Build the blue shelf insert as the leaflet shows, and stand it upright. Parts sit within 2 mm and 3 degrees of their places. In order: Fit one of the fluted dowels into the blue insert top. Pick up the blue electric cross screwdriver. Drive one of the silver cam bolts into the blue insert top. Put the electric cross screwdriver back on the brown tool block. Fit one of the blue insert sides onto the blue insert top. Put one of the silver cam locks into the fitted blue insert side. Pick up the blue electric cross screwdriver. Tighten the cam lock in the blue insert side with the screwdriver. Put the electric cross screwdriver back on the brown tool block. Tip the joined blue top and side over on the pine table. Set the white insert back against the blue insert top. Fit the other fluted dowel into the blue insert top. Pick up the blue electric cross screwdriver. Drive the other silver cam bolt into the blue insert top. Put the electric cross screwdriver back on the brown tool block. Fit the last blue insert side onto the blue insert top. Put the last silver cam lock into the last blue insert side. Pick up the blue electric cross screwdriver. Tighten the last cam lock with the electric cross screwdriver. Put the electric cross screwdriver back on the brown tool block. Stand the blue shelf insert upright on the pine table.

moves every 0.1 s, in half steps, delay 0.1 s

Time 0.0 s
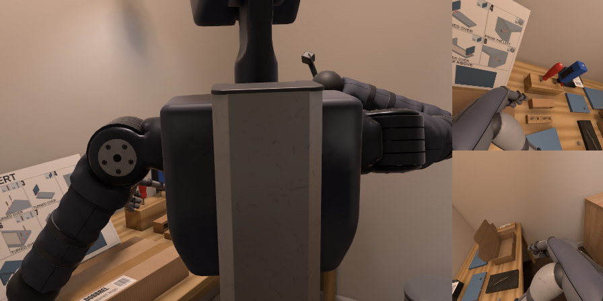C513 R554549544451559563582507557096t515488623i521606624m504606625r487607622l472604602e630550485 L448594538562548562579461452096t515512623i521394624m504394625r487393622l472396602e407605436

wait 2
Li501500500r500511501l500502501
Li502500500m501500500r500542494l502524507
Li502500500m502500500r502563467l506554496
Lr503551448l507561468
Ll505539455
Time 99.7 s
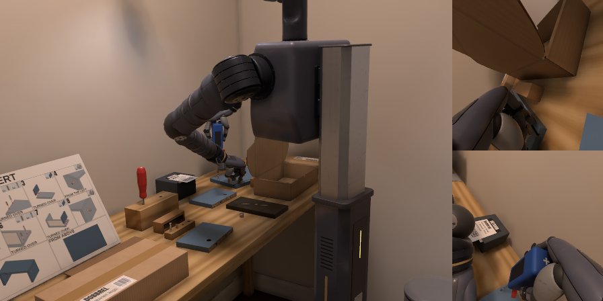C513 R492591698495599487401497513035t506521623i524569625m506573625r490543556l478541551e596536692 L512632681508592539407521470000t521456580i517450625m506456574r490459566l478461560e464556591

Rt511540485 Li500502499
Li500503499
R500508500 Li500504498
R500516500 Li500504498
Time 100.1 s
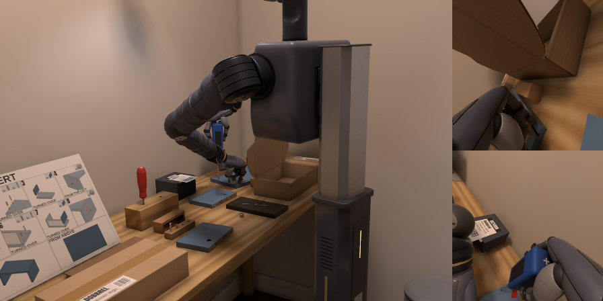C513 R492591699496599487401497513035t506521623i524568625m506573625r490543556l478541551e596535692 L512632681508592539407521470000t521456580i517450625m506456574r490459566l478461560e464557591

R500522500 Li500505498
R501528502 Li499500500
R501532502 Li501506498
Rt514541485 Li500503499
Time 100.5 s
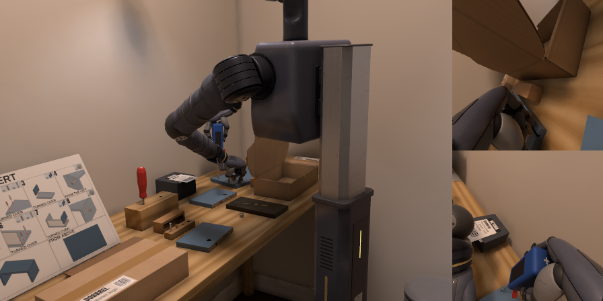C513 R492591698495599487401497513034t504521623i524568625m507573625r490544556l478541551e596536692 L513632681508592540407521470000t521456580i517452624m506456574r490459566l478461560e464557591

R503534505 Li501508497
Li501505498
R503528505 Li501506498
R501520506 Li501505498
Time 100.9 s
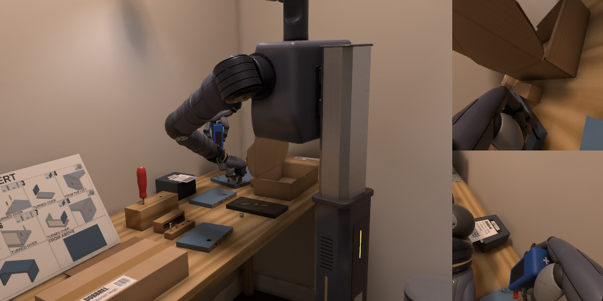C513 R492591698495599487401497511034t503521623i525567625m507573625r490544555l478541551e596536692 L513632680508592540407521470000t521456580i518458622m506456574r490459566l478461560e464557591

R501512506
R503506505 Li501505497
R502502503
Li500503499
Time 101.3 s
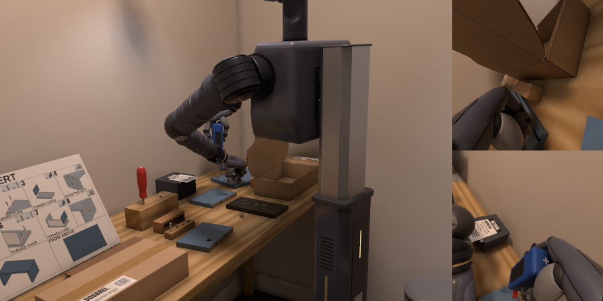C513 R492591698496599487401497512034t505521623i524568625m507573625r490543556l478541551e596536692 L513632681508592539407521470000t521456580i519460621m506456574r490459566l478461560e464557591

Rt512540485 Li500501500
hold
Li499498500
Li499497500
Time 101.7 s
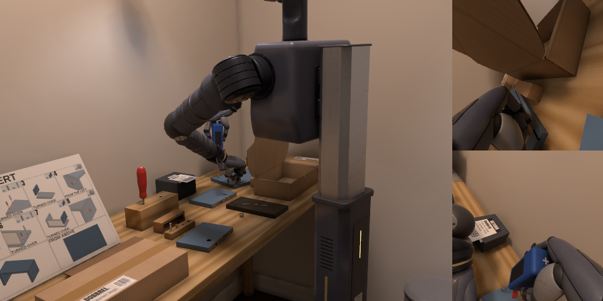C513 R492591698496599487401497513034t505521623i524568625m506573625r490543556l478541551e596536692 L512632681508592539407521470000t521457580i519460622m506456574r490459566l478461560e464556591

hold
L498492497i499499501
L497466495i499499501e476484491
L487440482500504500500i499499501
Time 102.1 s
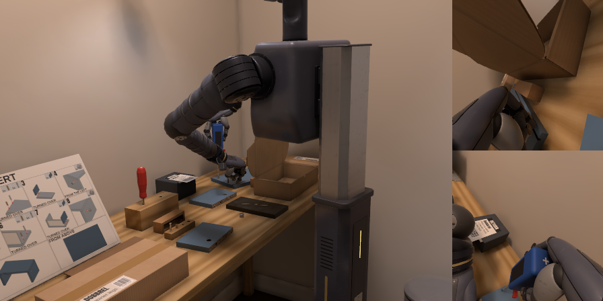C513 R492591699495599487401497513034t505521623i524568625m506573625r490543556l478541551e596536692 L512632680507592539407520470000t521456580i518458622m506456574r490459566l478461560e463556591

L472428456500508500500i499496502
R498486497 L459440429497514499500i499494502
R493454488499502498500t511540486 L449464409495520499500
R477436465500504496500 L444484396495524499500
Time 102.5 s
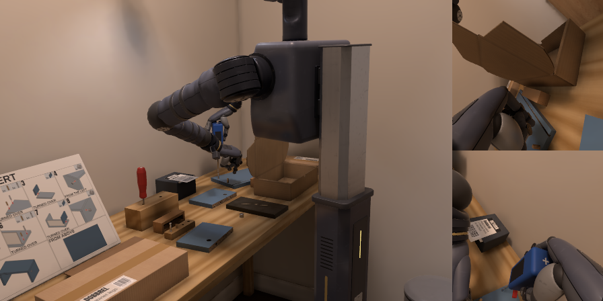C513 R492590698496599487401498513035t506521623i524568625m506573625r490543556l478541551e596535692 L507619672509592538405520475000t521456580i517454624m506456574r490459566l478461560e450547584

R459448434499506491500e456474507 L443490390496524500500
R446470407498510489500t508541485m500479493e436482505 L444490389497524502500i500498501
R440486401497512490500e428492500 L445490391495524503500
R443492402498514492500e421496495 L450488390494524506500
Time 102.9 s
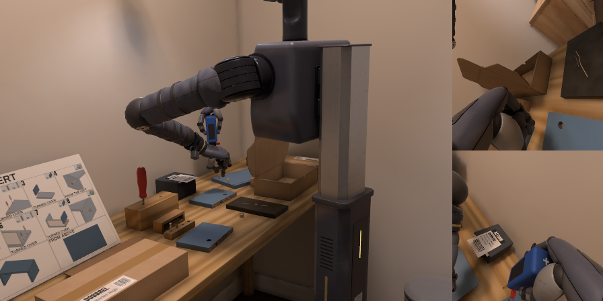C513 R484580686501599486402503518035t507520623i524568625m506572625r490543556l478541551e588531693 L495615649515593534402519490000t521456580i518454624m506456574r490459566l478461560e438543567

R444492403499516494500t507540485 L453486391492524507500
R445490402500520496500 L454484390493524508500
R444486401500524496500 L455482387493524508500
R446484400501526497500 L457480386493524508500
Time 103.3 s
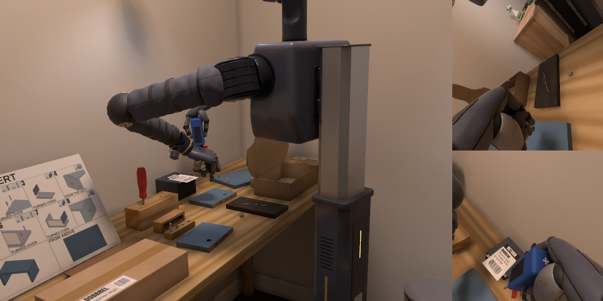C513 R472579665504599485405508529034t505521623i524568625m508572625r490543556l478541551e570531691 L485612626515595527401514507000t521456580i518452625m506456574r490459566l478461560e430537550

R447482401502528499500e402490462 L457480386493524508500
R448480403503530501500e402488455 L458480388493522508500
R448478403502530503500e401490445 L461478389491522508500
R447478401501530506500e405492437 L461478389490522506500
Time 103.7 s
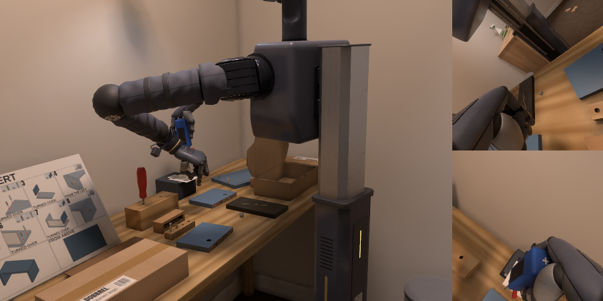C513 R460576644502599485413509548034t505521623i524568625m508572625r490543556l478541551e549530684 L475608602513597522403508523000t521456580i518452625m506456574r490459566l478461560e427529533

R448474403502530508500e407488427 L461478389490522503500
R448478403503532510500e410490418 L461480386489520502500
R450490402504532511500e416500408 L463478385487520501500
R460512419503526510500e436508419 L466478386485518497500
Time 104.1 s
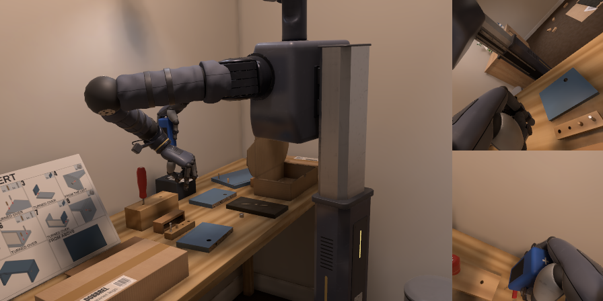C513 R448571623493599487426504567034t505521623i524568625m508572625r490543556l478541551e529528668 L466603578512598514407506537000t521456580i518452625m506456574r490459566l478461560e428523515

R478538455501514506500 L467478387484518496500
R492542486499506503500 L468478389484518496500
R500522500 L467476392483516494500
Rt507540486m498479492 L476482415485512495500
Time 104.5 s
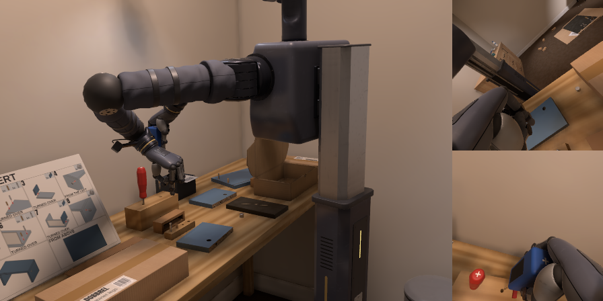C513 R442577611487599490435499576034t505521623i524568625m508572625r490543556l478541551e520531656 L459599553515599502413512548000t521456580i518452625m506456574r490459566l478461560e434521498

L488492456
L496498486496504500500
hold
hold
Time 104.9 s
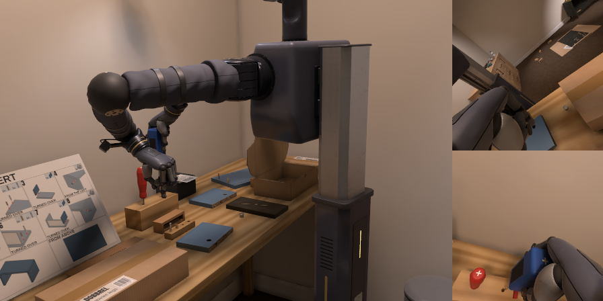C513 R442578611487599490435499576034t503521623i524568625m507573625r490544556l478541551e520532656 L455596541517598495416517552000t521456580i518452625m506456574r490459566l478461560e437520491

L503500501
hold
R502494496 L503502498
hold
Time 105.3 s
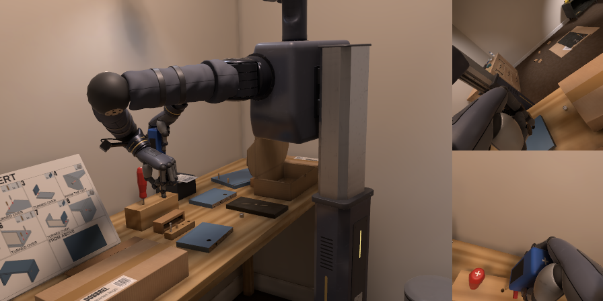C513 R442578611487599490435499576034t503521623i524568625m507573625r490544556l478541551e520532656 L455596541517598494416517552000t521456580i518452625m506456574r490459566l478461560e437520491

hold
R500504500
R499512498
R499520498
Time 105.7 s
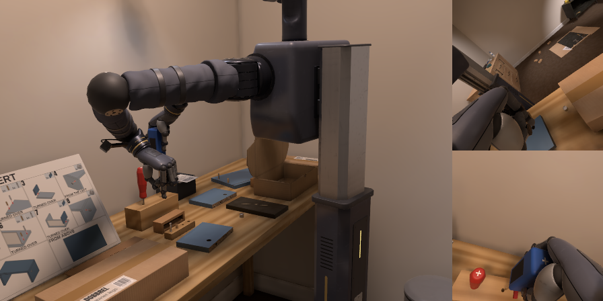C513 R442578611487599490435499576034t503521623i524568625m507573625r490544556l478541551e520532656 L456596541517598494416517552000t521456580i518452625m506456574r490459566l478461560e437520491

R500522500
R503524501
R503526501
R500536500499500503500
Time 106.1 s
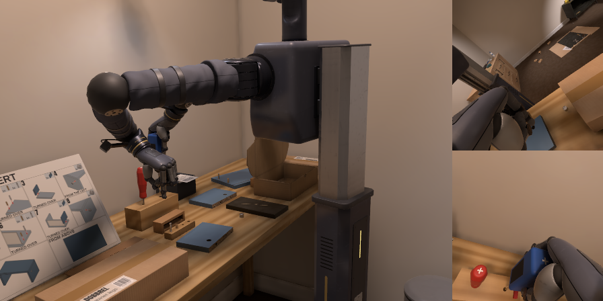C513 R442583611487599490435499576034t503521623i524568625m507573625r490544556l478541551e520535655 L456596541517598494416517552000t521456580i518452625m506456574r490459566l478461560e437520491

R500546500
R503550501e509544492
R502548499e511546491
R502538499e509536492
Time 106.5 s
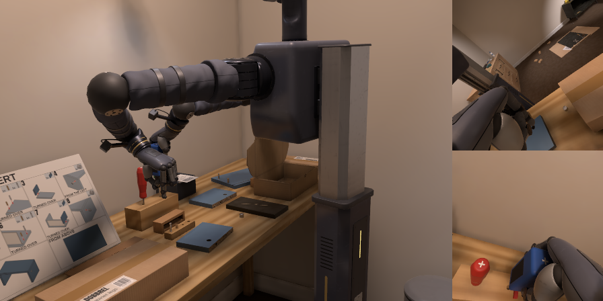C513 R442593611486599490435499576034t503521623i524568625m507573625r490544556l478541551e522542654 L456596541517598494416517552000t521456580i518452625m506456574r490459566l478461560e437520491

R500524500e505524493
R501512502
hold
R502498499
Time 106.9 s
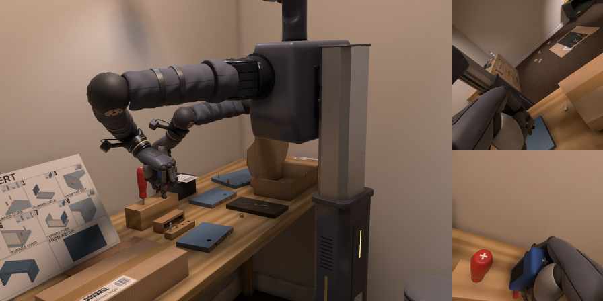C513 R441599611486599490435499576034t503521623i524568625m507573625r490544556l478541551e523547653 L456596541517598494416517552000t521456580i518452625m506456574r490459566l478461560e437520491

hold
R502500499t506531491i498487496m499483494
Rt502511499i499496499m500494499
Rt500499500i500501500m500501500
Rt500498500i500502500m500502500
Rt500497500i500503500m500503500
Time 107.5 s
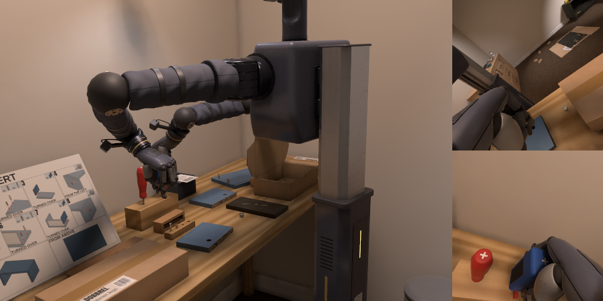C513 R442599611486598490435499576037t503520623i524569625m508574625r490544556l478541551e523547653 L456596541517598494416517552000t521456580i518452625m506456574r490459566l478461560e437520491

Rt500497500i500504500m500504500
Rt506489500i500512500m499511500r500498504l500500503
Rt510485501i500515500m499513500r500499503l500499503
Rt509490501m499508500r500498506l501498506
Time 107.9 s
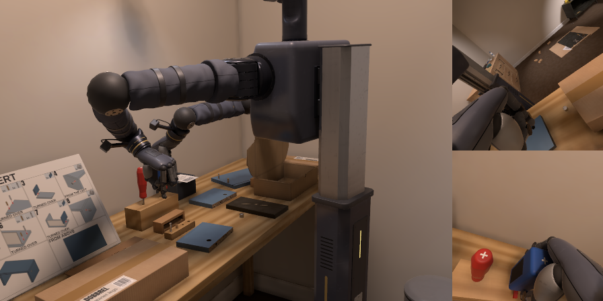C513 R442599611486598490435499576048t504515623i524575626m507579625r490543556l478541552e523547653 L456596541517598494416517552000t521456580i518452625m506456574r490459566l478461560e437520491

Rt506497501r500499503l500499503
Rl500500503
R500498500r500500502l500500502
Rt501501500r500500503
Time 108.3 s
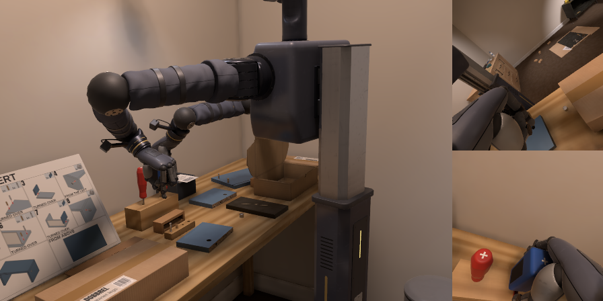C513 R442599611486598490435499576067t514505624i524587625m506588625r490541562l478540557e523547653 L456596541517598494416517552000t521456580i518452625m506456574r490459566l478461560e437520491

Rr500500502
R501492502r500500502l501500501
R501460502
R500426500
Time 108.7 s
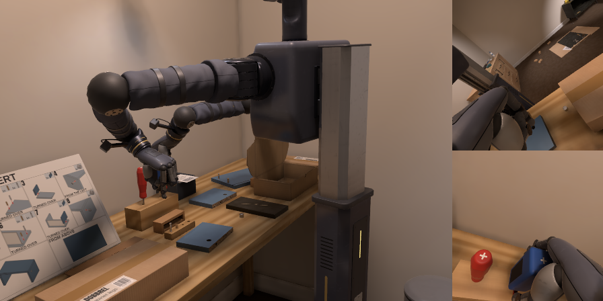C513 R442598611486599490435499576066t515506624i524587625m506588625r490541564l479539559e523547653 L456596541517598494416517552000t521456580i518452625m506456574r490459566l478461560e437520491

R500410500r500499501l500500501
R500414500e488454507
R500446500
hold
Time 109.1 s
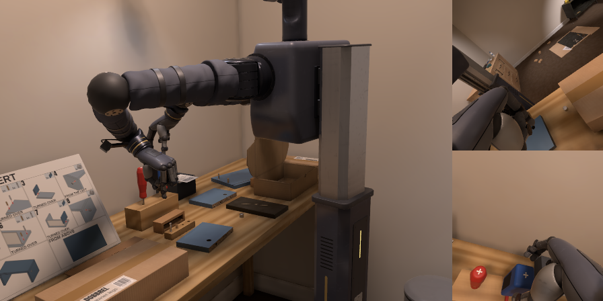C513 R441580611486598490435499576066t515506624i524587625m506588625r490540566l479539560e521539655 L456596541517598494416517552000t521456580i518452625m506456574r490459566l478461560e437520491

hold
R500500500
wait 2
Lt500500502i499495501m500500501
Lt498505521i497474504m499496513r500500505l500500501
Lt496526539i499443498m498476533r498493526l500501514
